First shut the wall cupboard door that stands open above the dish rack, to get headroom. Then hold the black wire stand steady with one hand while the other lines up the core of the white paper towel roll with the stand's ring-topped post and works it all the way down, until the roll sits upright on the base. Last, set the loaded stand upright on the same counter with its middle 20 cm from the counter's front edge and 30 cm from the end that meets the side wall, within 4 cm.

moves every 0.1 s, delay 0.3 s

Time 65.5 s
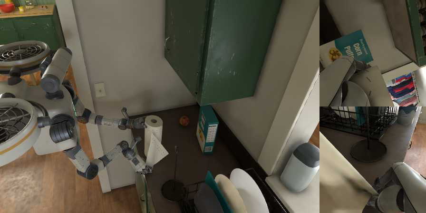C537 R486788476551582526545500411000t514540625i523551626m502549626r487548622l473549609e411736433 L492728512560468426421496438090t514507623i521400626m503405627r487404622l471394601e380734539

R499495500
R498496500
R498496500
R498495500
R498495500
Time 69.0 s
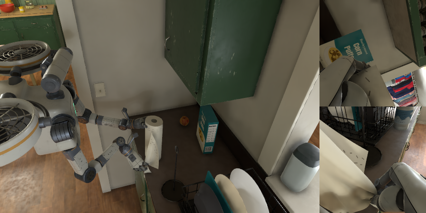C537 R481779474550583526545501411000t507546623i522545624m501558631r487547622l473549609e409736428 L493728511559468426421495438090t516507623i519400626m503405627r487405623l471394601e380734538

Rt512530485 Lt497479502i501508502
R497481499
hold
hold
Rm505479488
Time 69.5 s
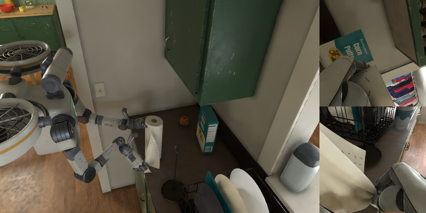C537 R481778474550583526545501411000t506546623i521544623m500559631r487547622l473549609e408736428 L493728511559468426421495438090t516507623i519400626m503405627r487405623l471394601e380734538

Lt496479502
hold
hold
hold
hold
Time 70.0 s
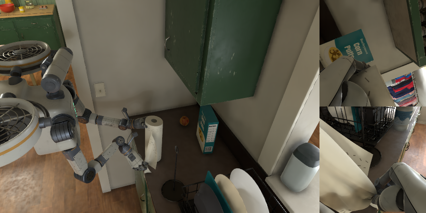C537 R481778474550582526545501411000t505548622i521543623m499559631r487547622l473549609e408736428 L493728511559467427421495439090t516508623i519400626m503405627r487405623l471394601e380734538

hold
hold
Lt495479502i502508502
hold
hold
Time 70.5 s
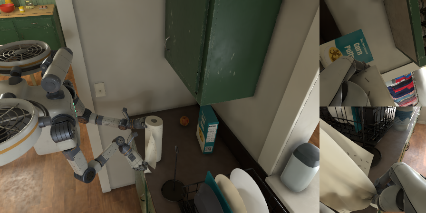C537 R481778474550582526545501411000t505548622i521543623m499559631r487547622l473549609e408736428 L493729511560467427421495438090t516508623i519400626m503405627r487405623l471394601e380734539

hold
hold
hold
hold
R498485499
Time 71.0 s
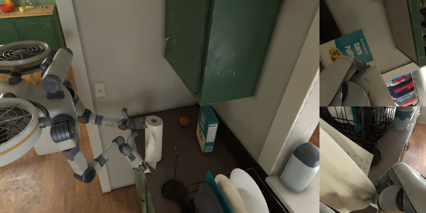C537 R481778474550582526545501411000t505548622i521543623m499559631r487547622l473549609e408736428 L493728511560467427421495439091t515508623i520399626m503406627r487406623l471394601e380734539

R498484499
R497484499
R497484499
R498483499
R498483499
R497482499
R497482499
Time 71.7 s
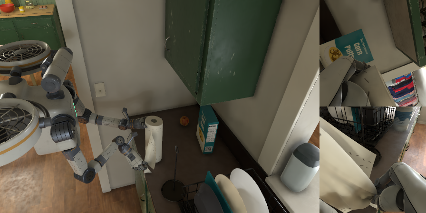C537 R481777474550583526545501411000t505548622i521543623m499560631r487547622l473549609e408737428 L493729511560467427421495439091t516508623i520399626m503406627r487406623l471394601e380734539

R497482499
Lt495478502i502508502m501511500
R497482499
R497482499
R497482499
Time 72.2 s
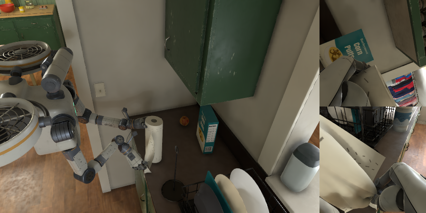C537 R480776474550583526545501411000t505547622i521543623m499560631r487547622l473549609e408737428 L493728511559467427421495439090t516508623i520399626m503406627r487406623l471394601e380734539

R497483499m506479489
R497482499
R497482499
R497482499
R497482499
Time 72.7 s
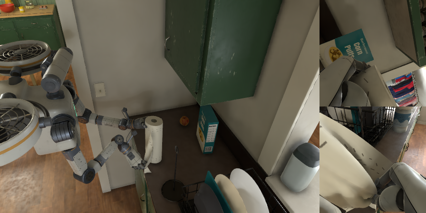C537 R480774474550583526545501411000t505547622i521543623m501559631r487547622l473549609e408737427 L493728511559467426421494439090t516508623i520399626m504406627r487406623l471394601e380734539

R497482499e504499498
R497481498
R497481498
R497481499
R497481499
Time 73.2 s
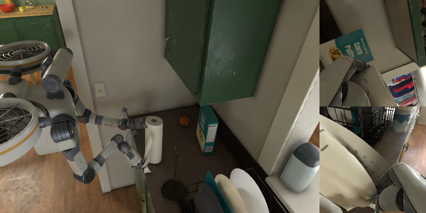C537 R479773474550583526545501411000t505547622i521543623m502560631r487547622l473549609e408736427 L493728511559468426421494439090t516508623i520399626m504406627r487406623l471394601e380734539

R497481499
R497482498
hold
hold
hold
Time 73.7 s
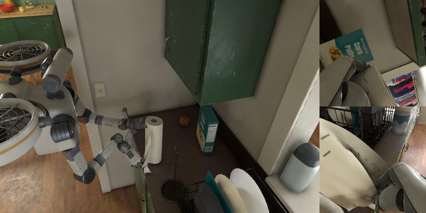C537 R479772474550583526545501411000t505547622i521543623m502560631r487547622l473549609e408736427 L493728511559468426421494439090t516508623i520399626m504406627r487407623l471394601e380734539

R493488497 L495498499
R489492496 L492498497t493478502
R487495496 L490499497
R487498495 L491499497
R487500495 L491499497
R487502495 L491500497t496476503i501510502m501516498
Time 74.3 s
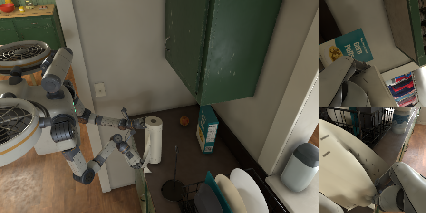C537 R478772473550582526545501411000t505547622i521543623m502560631r487547622l473549609e407737426 L492728510559468426421495439090t516508623i520400626m504406627r487407623l471394601e379735538

R487504496 L491501497t498471504i500511501m501517498
R486505495 L492501497i500511500
R485506495 L492501497t501469504i499509500m500514498
R485507495 L492501498t503470504
R485509494 L491501498
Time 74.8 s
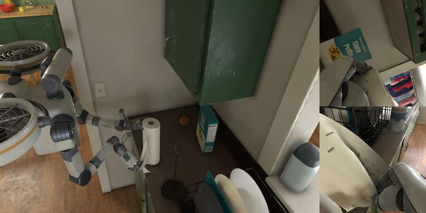C537 R473776472552581527545501411000t505548622i521543623m502559631r487547622l473549609e403737424 L487728508559467426421496439089t510510623i522405627m504408627r488407623l471394601e375736537

R485510494 L491501498t506470504i499508500m500516498
R487507495
Lt507470504
hold
Lt508470504i499508501
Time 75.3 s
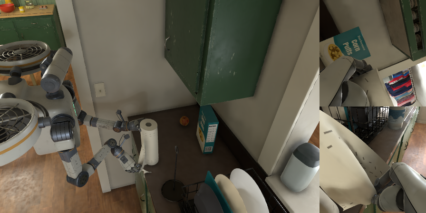C537 R470779472553581527545501411000t505548622i521543623m503559631r487547622l473549609e401737423 L484728506558467426421497439086t509509623i521407626m504408627r488406623l471394601e371736536

hold
R490502495
R489501494 Lt509470504r499503501
R488500494
R487500494
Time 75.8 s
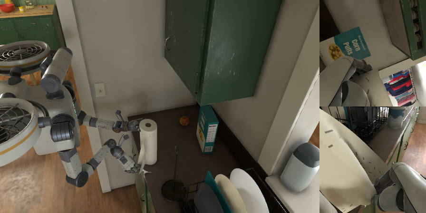C537 R470779472553581527545501411000t505548622i521543623m503559631r487547622l473549609e401737423 L484728506559468426421497439087t511509623i521407626m504408627r488406623l471394601e371736536

R487499494 Lt509470504m499515498r500502500
R486499494
R485499494
R485499494
R485498493
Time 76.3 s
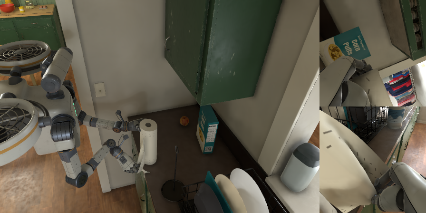C537 R469779471553580528546501411000t505548622i521543623m503560631r487547622l473549609e400737422 L484728506558468426421498439087t513509624i521407626m504408627r487407623l471394601e371736536

R484497493
R483497494e497500496
R483497494
R496492498500500500500 L497498500500500500500
hold
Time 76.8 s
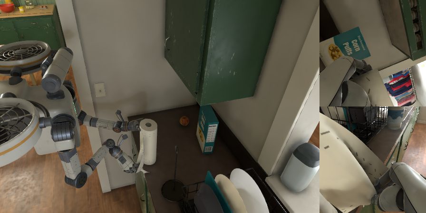C537 R468778471553580528546501411000t505548622i521543623m503560631r487547622l473549609e399737421 L484728506558467426421498439087t514509624i521406626m503408627r487407623l471394601e371736536

L497498500
hold
R491496497
Lt503471503i499510501m501516498r501502500
hold
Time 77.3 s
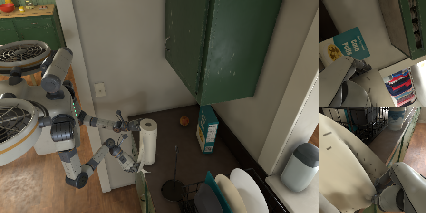C537 R469777471554579529546501411000t505548622i521543623m503560631r487547622l473549609e400737421 L484728506558468425421498439087t516508624i520406626m503407627r487407623l471394601e372736536

R490496497
R489495497 Lt502471503
R488494496
R487494496
R486493496
R485492496
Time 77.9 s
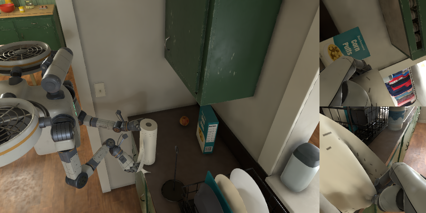C537 R469777471554579529546501411000t505548622i521543623m503560631r487547622l473549609e400737421 L484728506558468425421498439086t516508624i520406626m503407627r487407623l471394601e372736536

Lt501471503
hold
hold
hold
R487493496 Lt500472503
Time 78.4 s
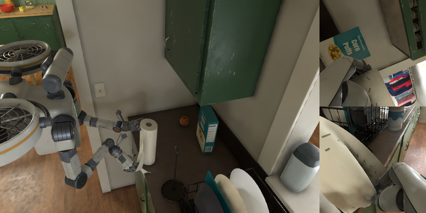C537 R468776471554579529546501411000t505548622i521543623m503560631r487547622l473549609e399737420 L484728506558468426421498439086t515508624i520406626m503407627r487407623l471394601e371736536

hold
hold
R486493495
hold
hold
Lt499471503m501516498
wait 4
R486492495
hold
hold
hold
R486492495
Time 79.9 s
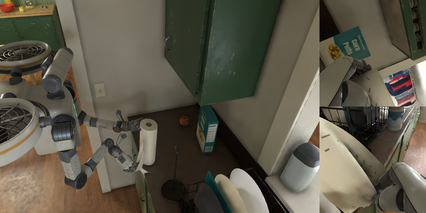C537 R468776471554579529546501411000t505547622i521543623m503560631r487547622l473549609e399737420 L484728506558468426421497439086t515508624i520406626m503407627r487407623l471394601e371736536

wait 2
R490496497
R495499498
R499501499
R502504500
R502505500
R502505500
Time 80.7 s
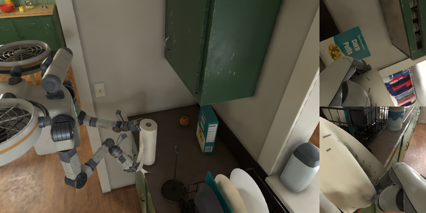C537 R469776471554579529546501411000t505547622i521543623m503560631r487547622l473549609e400737420 L483728506558468425421497439086t514508624i520406626m503407627r487407623l471394601e371736536

hold
R500503499
hold
hold
R498493499500500500500
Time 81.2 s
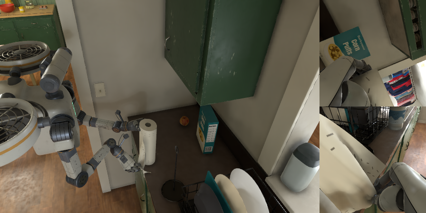C537 R470777472553580528546501411000t505548622i521543623m502559630r487547622l473549609e401737422 L483728506558468425421498439086t513507624i520406626m503407627r487407623l471394601e371736536

hold
hold
hold
hold
hold
R501511500498501502500i498488494
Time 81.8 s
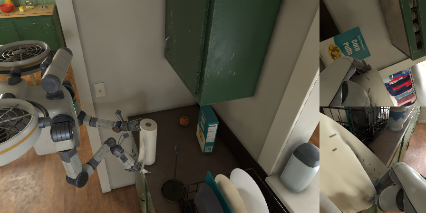C537 R471776472553580529546501411000t505548622i521543623m502559630r487547622l473549609e401737422 L483728506558468426421497439086t514507624i520406626m503407627r487407623l471394601e371736536

R501514500497501503500t512514494i500500499m502489493r499509502l497508502
R499509499497501503500t510486502i501522504m501511498r499523502l497522502
Rt510469503i501539503m501522495r500532502l499530501
Rt510460502i500536503m501522496r500527499 L501499501t504472503i500510501m501517498r500503500
R500501499t504470500i498519499r501514498l501512499
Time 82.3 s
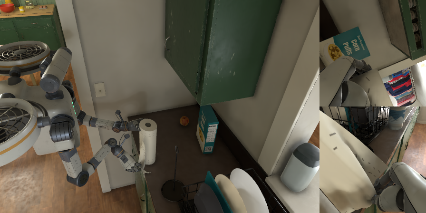C537 R471779472552581526545500411000t506548622i521544623m503560630r487552623l471553610e402737424 L483728506558468425421498439086t512507624i520406626m503407627r487406623l471394601e371736536

Rt500487499i499508498r501506498l502508498
Rt499497500i500504499
Ri501502500
Rt500501500
hold
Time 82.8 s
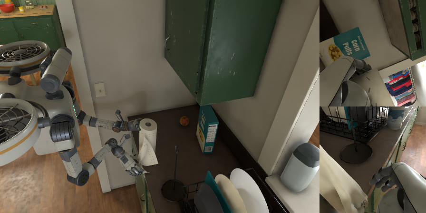C537 R471780472551582525545499411057t516510624i520581625m504583625r487582622l471581610e402737424 L483728506558468426421498439086t515507624i520405626m503407627r487407623l471394601e371736536

hold
hold
R500499500
R497495498
R494491497 Lt500472503r500504500
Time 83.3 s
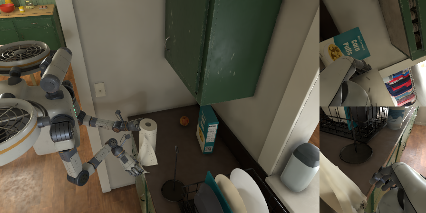C537 R471780472551582525545499411057t515510624i521583625m504583625r488583622l472585609e402737424 L483728506558468426421498439086t515507624i520405626m503407627r487407623l471394601e371736536

R492490496
R490491494
R486494491
R483497489
R481499488e489497484
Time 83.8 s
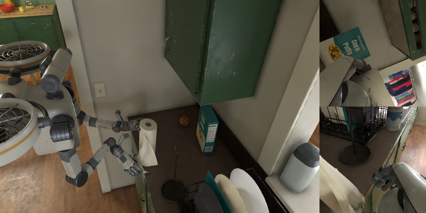C537 R468776470551582525545500411057t515510624i521583625m504583625r488583622l472585609e399737422 L483728506558468426421498439086t515507624i520405626m503407627r487407623l471394601e371736536

R481499487e490496483
R483499488e490496485
R485499491
R491500495
hold
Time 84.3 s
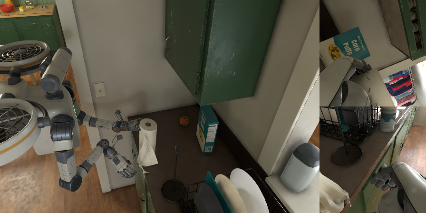C537 R459775464551582525545500411057t515510624i521583625m504583625r488583622l472585609e393735414 L483728506558468426421498439086t515507624i520405626m503407627r487407623l471394601e371736536

hold
hold
hold
hold
hold
R500501500
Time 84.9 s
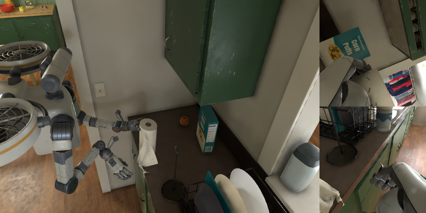C537 R456775462551582525545500411057t515510624i521583625m504583625r488583622l472585609e392735412 L483728506558468426421498439086t515507624i520405626m503407627r487407623l471394601e371736536

R500503500e500503500 L500499500e500504500
R500506500e500507500 Le500507501
R500509499e500510499 Le499510502
R500511500e500512499 Le499512502
R500514500e500514500 Le499514502
R500516500e500516500 L500498499t499472503e500516502
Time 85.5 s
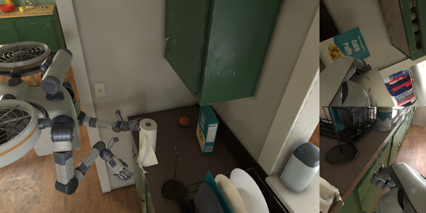C537 R456777462551582525545500411057t515510624i521583625m504583625r488583622l472585609e392738412 L483728506558468426421498439086t515507624i520405626m503407627r487407623l471394601e371739536

R500518500e500518500 Le500517502
R499519500e500519500 Le501519502
R499520500e500520500 Le501520503
R500521500e500521500 Le502520503
R500521500e500521500 Le502520503
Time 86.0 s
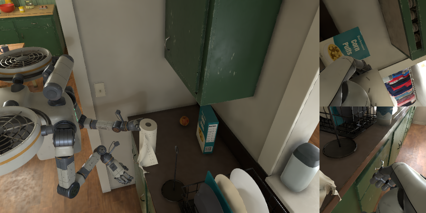C537 R456785462551582525545500411057t515510624i521583625m504583625r488583622l472585609e392744412 L483728506559468426421497439086t514507624i520405626m503407627r487407623l471394601e371745537

R500521500e500521500 Le503520502
R500522500e500521500 L499500500e504520502
R500521500e500521500 Le504520502
R500520500e500521500 Le506520503
R500517500e500521500 Le507519503
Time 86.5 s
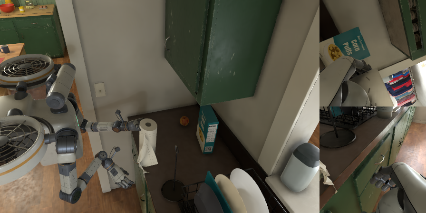C537 R455798462551582525545500411057t515510624i521583625m504583625r488583622l472585609e392758412 L483728506559468426421498439086t514507624i520405626m503407627r487407623l471394601e372758539

R500516500e500518500 Le506517502
R500514500e500515500 Le505514501
R500512500e500512500 Le504511501
R500509500e500509500 L500500499e503509501
R500507500e500507500 Lt502472503e502506500
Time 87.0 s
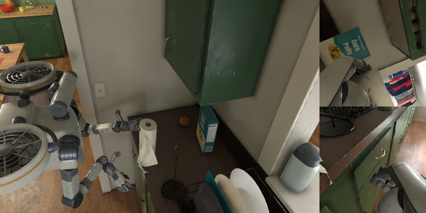C537 R456807462551582525545500411057t515510624i521583625m504583625r488583622l472585609e392767412 L483728506559468426421498439086t513507624i520405626m503407627r487407623l471394601e375766540

R500504500e500504500 L500500500
hold
hold
hold
hold
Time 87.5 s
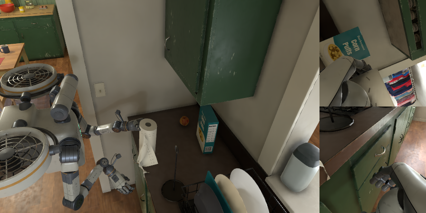C537 R456810462551582525545500411057t515510624i521583625m504583625r488583622l472585609e392771412 L483728506559468426421498439086t514507624i520405626m503407627r487407623l471394601e376771541

hold
hold
hold
R506491496500498500500t500503500i500498500m500497500r500498500l500498500 L506498500503500501500
R514481491501497501500t500506500i500497500m500499500 L513495500507500504500
R523471487501495502500t500502500i500498500m500498500l500498500 L521492500510499506500
